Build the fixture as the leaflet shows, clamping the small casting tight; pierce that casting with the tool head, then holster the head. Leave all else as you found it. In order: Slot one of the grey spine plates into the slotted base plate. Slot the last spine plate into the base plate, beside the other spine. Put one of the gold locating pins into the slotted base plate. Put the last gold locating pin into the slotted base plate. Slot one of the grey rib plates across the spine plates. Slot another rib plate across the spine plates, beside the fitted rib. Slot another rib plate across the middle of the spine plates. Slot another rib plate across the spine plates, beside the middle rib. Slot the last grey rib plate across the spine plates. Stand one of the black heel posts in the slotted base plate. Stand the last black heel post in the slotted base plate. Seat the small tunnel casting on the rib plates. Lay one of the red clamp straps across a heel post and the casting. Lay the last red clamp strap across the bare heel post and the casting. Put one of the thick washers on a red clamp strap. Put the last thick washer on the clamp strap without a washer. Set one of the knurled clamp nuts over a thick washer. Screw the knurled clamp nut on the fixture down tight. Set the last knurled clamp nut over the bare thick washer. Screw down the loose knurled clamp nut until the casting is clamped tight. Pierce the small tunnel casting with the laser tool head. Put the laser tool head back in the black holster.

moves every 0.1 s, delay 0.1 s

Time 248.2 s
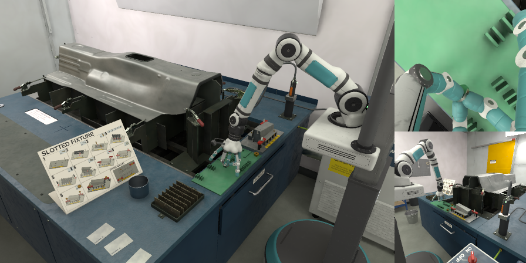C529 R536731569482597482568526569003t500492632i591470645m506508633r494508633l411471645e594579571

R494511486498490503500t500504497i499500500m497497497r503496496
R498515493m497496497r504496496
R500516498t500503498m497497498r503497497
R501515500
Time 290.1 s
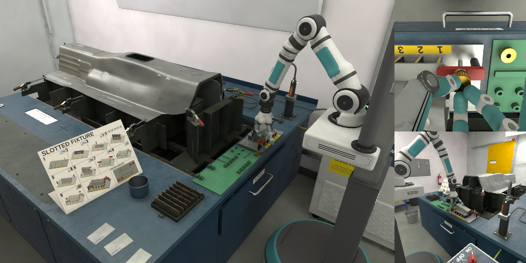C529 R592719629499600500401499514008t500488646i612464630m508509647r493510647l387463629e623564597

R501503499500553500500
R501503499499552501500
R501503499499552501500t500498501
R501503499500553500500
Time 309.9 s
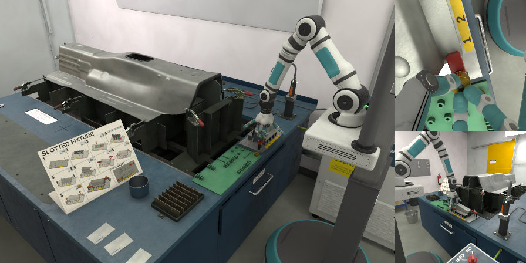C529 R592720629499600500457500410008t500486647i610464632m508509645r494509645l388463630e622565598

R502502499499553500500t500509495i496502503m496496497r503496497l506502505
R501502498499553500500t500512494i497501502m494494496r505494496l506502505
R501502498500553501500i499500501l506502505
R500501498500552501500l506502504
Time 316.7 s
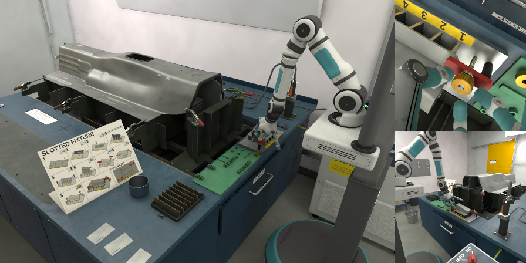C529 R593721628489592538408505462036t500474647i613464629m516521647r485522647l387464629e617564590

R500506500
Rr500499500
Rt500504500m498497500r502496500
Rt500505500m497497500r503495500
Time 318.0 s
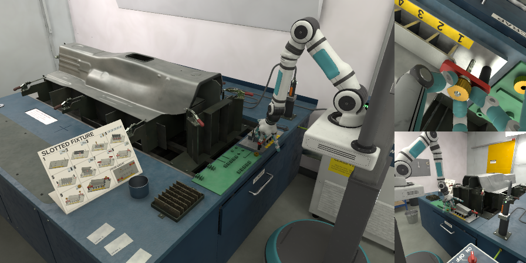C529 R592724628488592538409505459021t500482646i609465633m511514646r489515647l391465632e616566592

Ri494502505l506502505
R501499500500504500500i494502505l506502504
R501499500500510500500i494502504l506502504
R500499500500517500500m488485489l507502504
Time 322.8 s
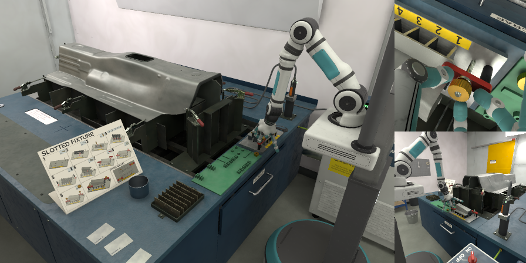C529 R593724628490592538407505464035t500474646i611464631m514521646r485521647l387464629e615566592

R501499500m500499501r501498500
R501499500500499500500t500504500m498496500r503496500
Rm497496500r503495500
Rt500504501m497495500r503495500
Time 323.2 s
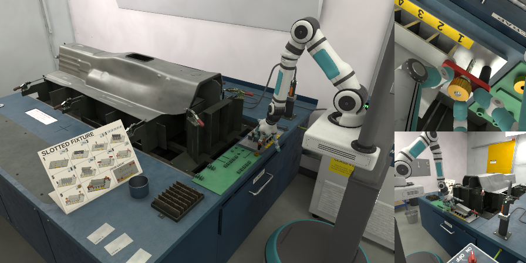C529 R593723628488592538409505459031t500476646i611464631m514519647r487519647l387464629e616566592

Rt500504501m497496500r503495500
Rt500505500m497496500r501499499
Rt500506500m499499500
Rt500511494i500500499m494492495r507490494l501500501
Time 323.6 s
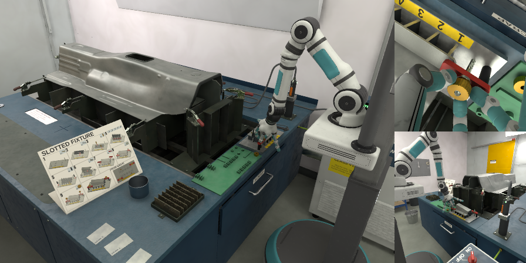C529 R592723628488592538409505459024t500480648i611464631m511516648r488517647l387464629e616566592

Rt500520487i497501502m489484489r513482489l504501504
Rt500522484i494502505m487482486r515480486l507502506
Rt500521486i494502505m487483487r514482487l507502506
Ri496501503l506502505
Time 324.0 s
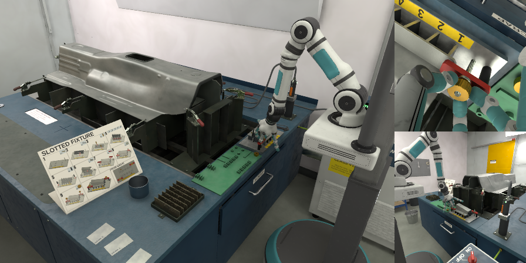C529 R592724628488592538409505459021t500482646i604466637m511514646r489515647l392465634e616566592

R502499500500501500500i498501501m488484488l506502505
R501499500500507500500i499500501l506502504
R501499500500513500500t500522485m487483487r515481486l504501503
R500499500500519500500
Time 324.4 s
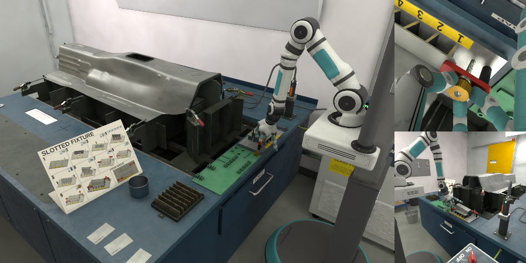C529 R592724628489592538407505462021t500482646i598468641m511514646r489515647l399467639e615566592

R500499500500523500500i501500499m485484487r512481487l503501502
R501499500500522500500t500526482i501500499m481483485r512479485l501500500
R501499499500518500500t500529479m478483483r511477484
R502499499500511500500t500531478m476483482r510475483l501501501
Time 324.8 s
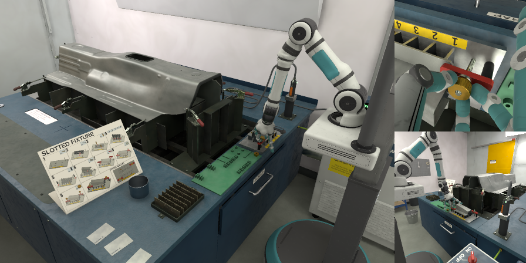C529 R592723628500592539400504491021t500481646i597469642m515511646r494516646l402468641e613567590

Rm475483482l504502503
Rl504502502
Rt501530478m474484482r509474484l500500499
Rt501525483m480485485r510480487l498499499
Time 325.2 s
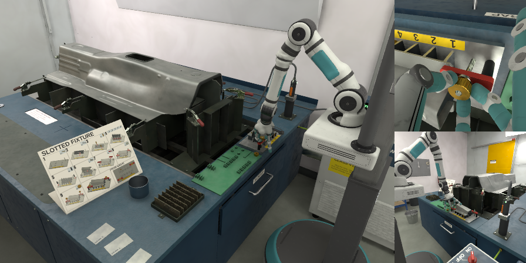C529 R592723628504592539400504500020t500481646i595469643m515511646r494516646l405469643e612567589

Rt500510495i501499499m492494496r503491496l499499500
Rt500499500i501500500m500500501r500500499l501500501
Rm500501500r499500500
R502500499i502500499r499500500
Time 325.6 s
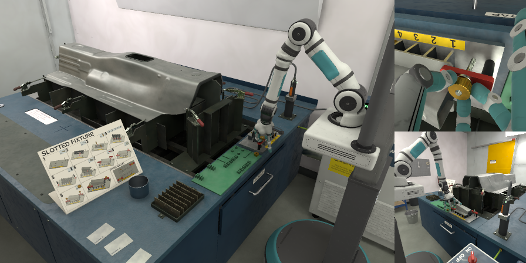C529 R592723628504592539400504500024t500479647i594469644m516512647r493518646l404468642e612567589

Rt500500499m500501499r500500499
R501500500500501500500t500498499i503499498m501503499r497501499l497499498
Rt500494499i507497495m502507500r494504499l493498495
Rt500495500i510497493m500508501r492504500l489497492
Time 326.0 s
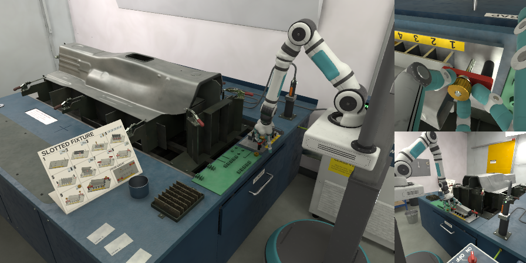C529 R592723628504592539400504501026t500478646i596469642m516513646r492519646l404468642e612567589

Rt500498501i507498495r495502501l489497491
R501499500500499500500i509497493m499503501l491497493
R502499500500495500500i507497494l493498494
R502499500500490500500i507497494m499501500r500499500
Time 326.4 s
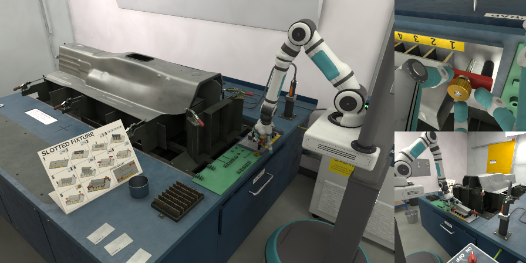C529 R592723628504592539400504501036t500474647i605466636m516520646r485522646l392465633e612567589

R503499501501483500500i504499496l498499498
R503500501501477500500i504499497
R503500500500477500500i504499496
R502499500500482500500i503499497
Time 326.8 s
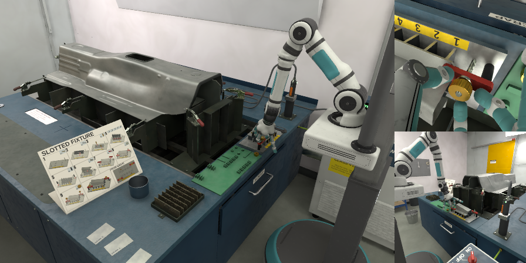C529 R593723628495592540403505477036t500474647i610464632m515521646r485521646l388464630e614567590

R502499500500488500500
hold
Rt500504499m499498500r501498500
Rt500506499m498496500r502496500
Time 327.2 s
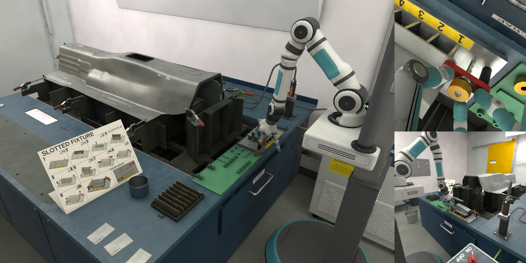C529 R593724628488592538409505459036t500474647i613463629m515521646r485521646l388463630e616566592

Rt500505500r503496500
Rt500504500m498496500r503496500
Rt500504500m497496500r503496500
Rt500501500r500500499
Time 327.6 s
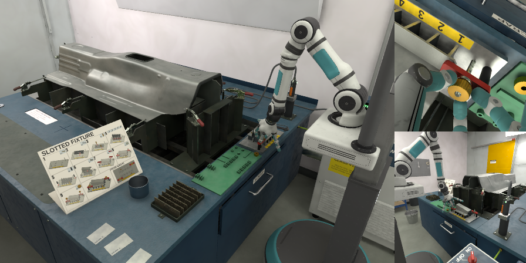C529 R593723628488592538409505459026t500480647i613463629m513517646r487518647l388463630e616566592

Rm499500500r501499499
Rt500511494i498501502m494493495r507490494l502501502
Rt500522486i494502505m489484488r513482488l505502504
Rt500523486m489484488r513482488l506502505
Ri494502505m489485489l506502505
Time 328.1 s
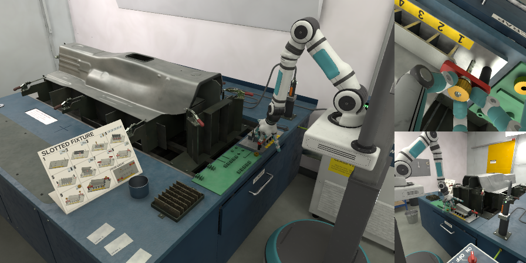C529 R593724628488592538409505459022t500482646i611464631m511515646r488516646l390464631e616566592

Rt500521487i494502505l506502505
R501498500500502501500i494502505l506502505
R500498500500509501500i494502504l506502504
R500499500500516500500i494502504m489485490l506502504
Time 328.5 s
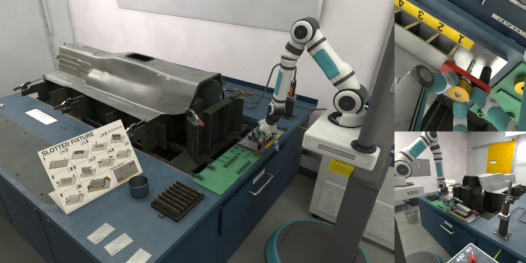C529 R593724628489592538408504462021t500483646i602467638m511515645r488516646l398467638e615566592

R499499500500522500500i493502504l505502503
R500499500500523500500t500522486i493502504m486486489r511481488l506502503
R500499499500520500500t500526482i494502503m482485487r510479487
R501499499500514500500t500529479i495501502m479484484r509477485l505501503
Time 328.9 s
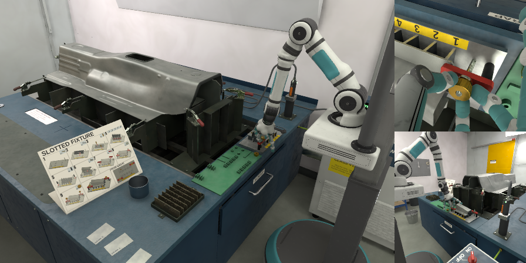C529 R592723628499592540401504488021t500482646i595469642m515512645r493517645l404469642e613567590

R501499499500507500500t500530477i496501502m478484483r509475484l505501502
R501499499500503500500m477485484r507475485
Rt501530478i498501501
Rt501530478m476486485
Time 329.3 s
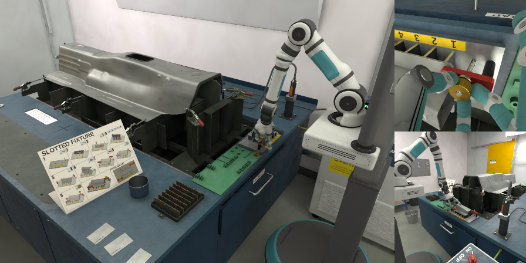C529 R592723628504592539400504501020t500482646i590471645m515511645r494517645l411471645e612567589

Rt500518489m487491492r506487492
Rt500502499i501500500m499499499r501498499
Rt500499500m500501500r499500500
Rr499500500
R502500499t500500499m499501500r499500500
Rt500500499m500501500
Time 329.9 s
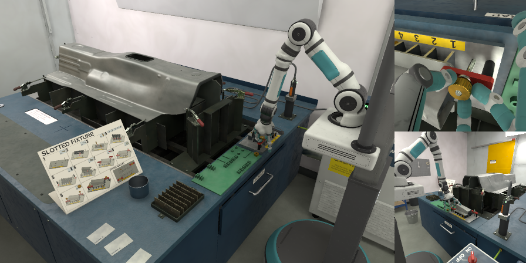C529 R592723628505592539400504501025t500479647i590471645m517512645r493519646l411471645e612567589

Rt500497499m502504500r497503499
Rt500494500i511496493m502508501r494503500l489497494
Rt500495500i516495490m500508501r492503500l487496492
Ri517494488m498505501r494501501l483495490
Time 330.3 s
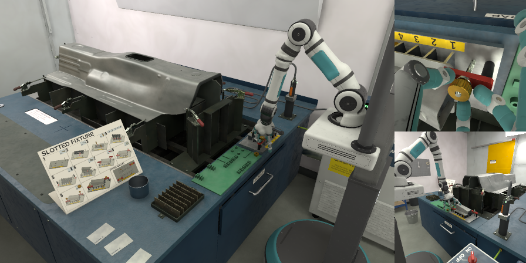C529 R592723628505592539400505501035t500474646i599468640m518518646r487522646l403469641e612567589

R501499500500497500500i512496491r497500501l487496491
R501499500500492500500i508497493m499501501l491497493
R502499500500486500500l495498496
R503499500500480500500l496499497
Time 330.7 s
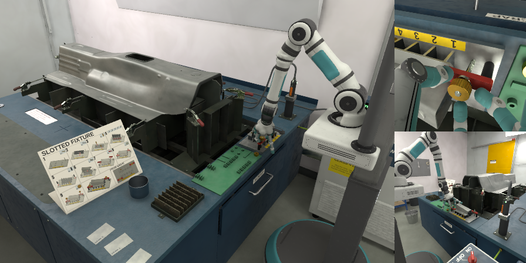C529 R592723628500592540401505490037t500473646i611464630m516521647r484522647l392465633e613567589

R503499500500477500500i502500499m500501500
R503500500500480501500i501500499l498499498
R502500500500485501500l498499498
R501499500500491500500
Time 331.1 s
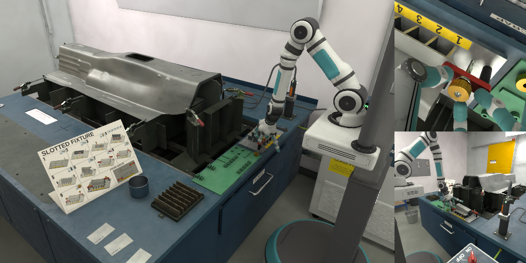C529 R593724628490592538407505464037t500473646i612464629m515521646r484522647l389464631e615566592

Rt500501500m500499500r501499500
Rt500504500m498496500r503496500
hold
Rt500504500m497496500r503496500
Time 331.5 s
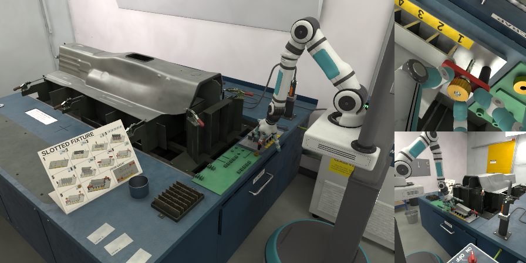C529 R593723628488592538409505459031t500476646i612464629m514519646r486519647l387463629e616566592

Rt500504500m497496500r503496500
Rt500504500r503495500
Rt500504500m497496500r500500499
Rt500501500m499500500r501498499
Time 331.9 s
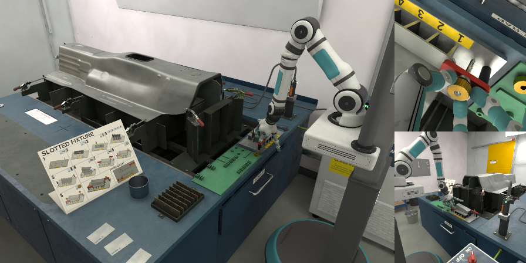C529 R593723628488592538409505459024t500480647i612464629m512516647r488517648l387463629e616566592

Rt500510494i499500502m494492495r507490494l501501501
Rt500520488i496501503m489485489r513482489l504502504
Rt500522486i494502505m488483488r514481487l507502506
Rt500521487i494502505
Ri494502505m489485489l506502505
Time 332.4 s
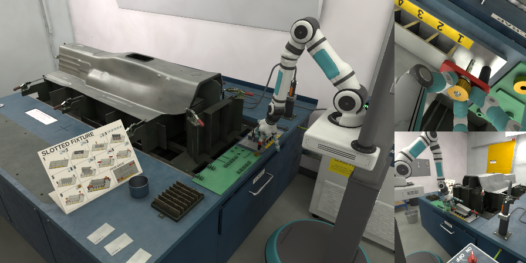C529 R593724628488592538409505459021t500482646i608465633m510514646r489516647l392465634e616566592

R501499500500506500500i494502505l506502505
R501499500500513500500i494502504l506502505
R500499501500519500500i494502504r512481487
R500499500500523500500t500522486i494502504m486485488r512480487
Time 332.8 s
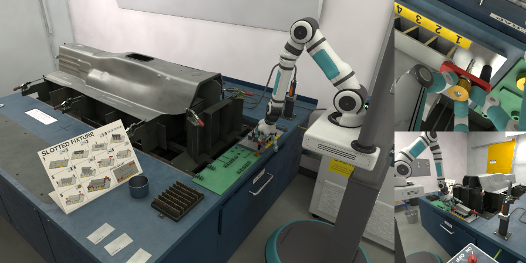C529 R592723628493592539404505471021t500482646i601467638m512513646r490517646l399467639e615566591

R501499500500522500500t500525483i493502504m483484486r512478485
R501499500500518500500t500528480i493502504m480483484r511476484
R502499499501511500500t500529479i493502504m478483483r510474483
R502500499501505500500t500529478m476484483r509474483
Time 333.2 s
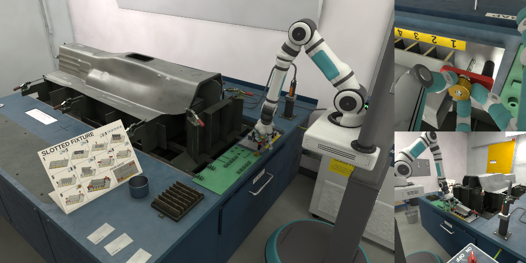C529 R592723628504592539400504500020t500481646i592470644m515510645r494517646l400468640e612567589

Rr508474483
hold
Rt501524484m481486487r508479487
Rt500510495m492495496r502491496
Rt500499500m499500500r500500501
Ri501500500m500501500r499500500
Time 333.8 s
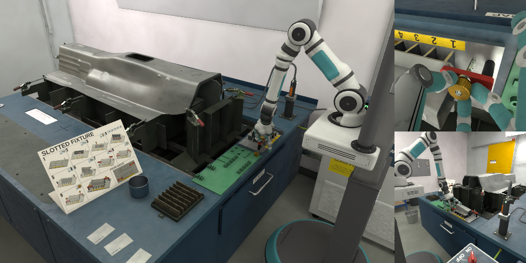C529 R592723628504592540400504501022t500480646i590471645m516510645r494517646l400468640e612567589

Rr499500500
Rt500500499m500501500r500500499
Rt500498500m501502500r499501499
Rt500494500i506498496m502506500r495503499l496499497
Rt500495500i514496491m501509500r493503499l493498495
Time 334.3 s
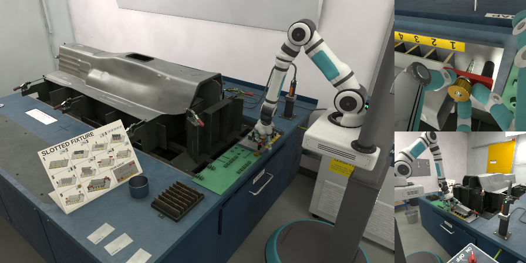C529 R592723628505592540400505501027t500478646i591470645m517513645r492520646l400468640e612567589

Rt500497500i516495489m499508501r493502500l490497492
R501499500500499500500i513496491m499504501r496500501l492497493
R501499500500495500500i509497492m499502501l496498496
R502499500500490500500i506498495m499501501l496499496
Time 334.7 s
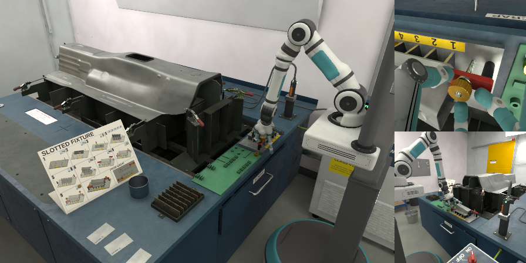C529 R592723628504592540400505500036t500474646i608465634m516520646r485522646l391465633e612567589

R502499500500483500500
R502499500500477500500i502499498l497499498
R503499500500477500500
R503499500500482501500i501500499l496499496
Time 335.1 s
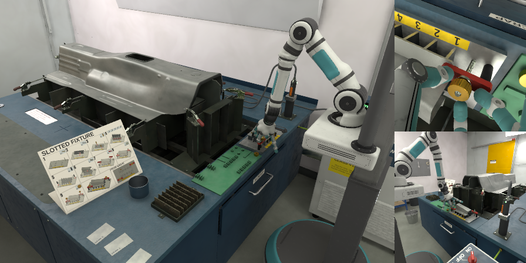C529 R593723628494592539404505473036t500474646i612464630m515521647r485522647l391465632e614566590

R502500500500488501500l497499497
R501499501500494500500
Rt500503500m498497500r501497500
R501499500t500505500m497495500r502496500
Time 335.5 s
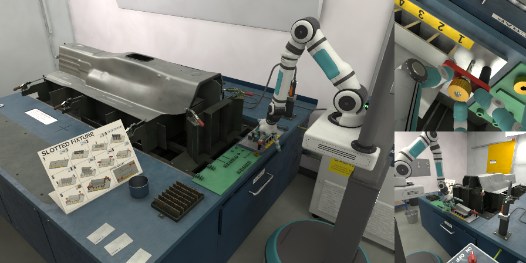C529 R593723628488592538409505459036t500474646i613464629m515521647r485521647l388464630e616566592

Rr503496500
Rt500505500m497495500r503496500
Rt500505500m497495500r503496500
Rt500505500m498497500r500500499
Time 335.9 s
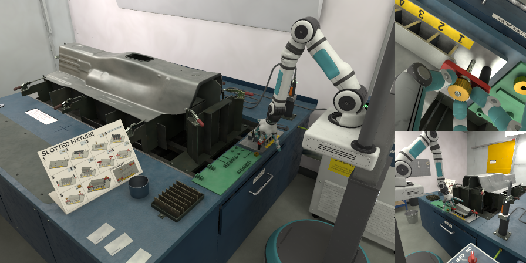C529 R593723628488592538409505459025t500480647i613464629m512516647r487518647l388464629e616566592

Rt500504498i499500501m497496497r503496497
Rt500516490i495501504m490487490r510486491l504501503
Rt500522485i494502505m487482486r514481487l506502505
Ri494502505r513482488l506502505
Ri494502505m488483488l506502505
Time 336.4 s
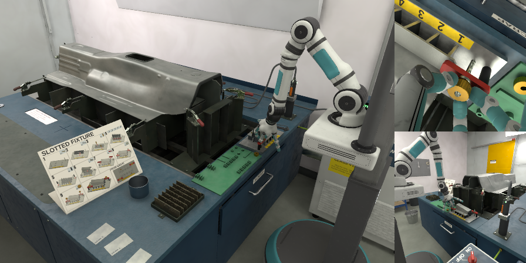C529 R593723628488592538409505459021t500482646i608465633m510515646r488517646l392465633e616566592

R501499500t500520487i494502505l506502505
R501499500500503500500i494502504l506502504
R501499500500509500500i494502504l506502504
R500499500500516500500i493502504l507502504
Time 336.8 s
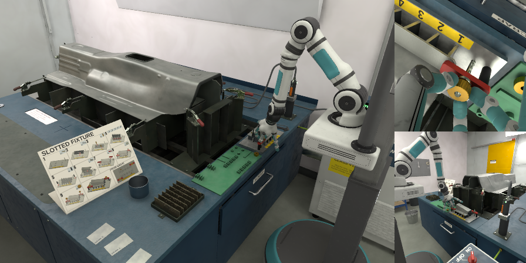C529 R593723628489592538408505460021t500482646i602467638m510514646r488517646l398467638e616566592

R500499500500522500500i493502504m487484488l507502504
R500499500500523500500t500523484i493502504m484483486r512480487l507502504
R501499500500521500500t500526482i494502503m480482484r512478486l506502503
R501500499500515500500t500529478i495502503m477482482r511476484l505502503
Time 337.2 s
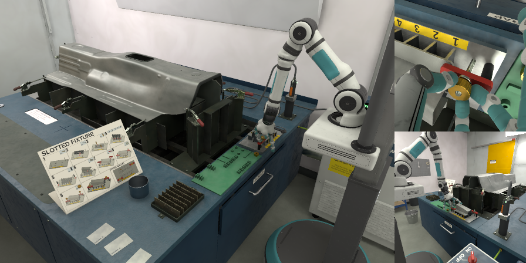C529 R592723628499592539401505487021t500482646i594469642m514512646r492517645l406469642e613567590

Rr509476484
R502500499500502500500t500530478m475484482
Rr508475484
hold
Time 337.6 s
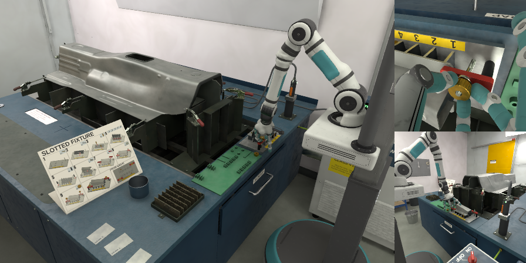C529 R592723628504592539400505500021t500482646i589471645m515511645r493517645l411471645e612567589

Rt500518489m486489491r506486492
Rt500502499m499499499r501498499
Rt500499500m500501500r500501500
R502500499r499500500
Rt500500499m500501500r499500500
Rt500500499
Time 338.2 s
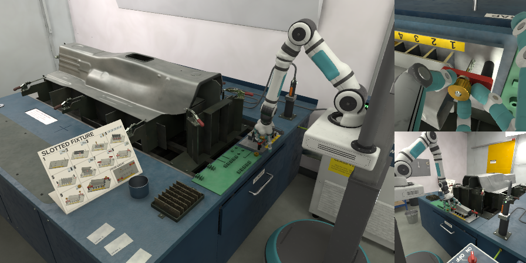C529 R592723628505592539400505501025t500479646i589471645m516512646r492520646l411471645e612567589

Rt500496499m502504500r498502499
Rt500494500i512496493m502508500r494503499l488496493
Ri516495490m500509501r493503500l484495490
Rt500498501i516495489m499506501r495501501l484495489
R501499500500498500500i512496491l488496491
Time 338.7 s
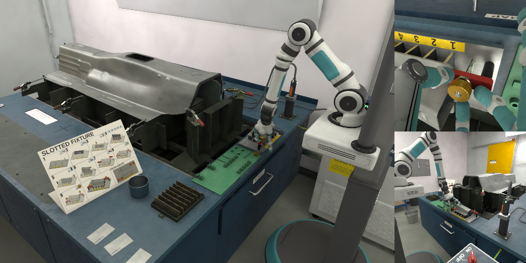C529 R593723628505592539400505501036t500474646i601467639m517520646r486522645l399467639e612567589

R502499500500493500500i508497493m499501501r499499501l492497494
R502499500500486500500i506498495l494498495
R503499501500480500500
R503499501500477500500
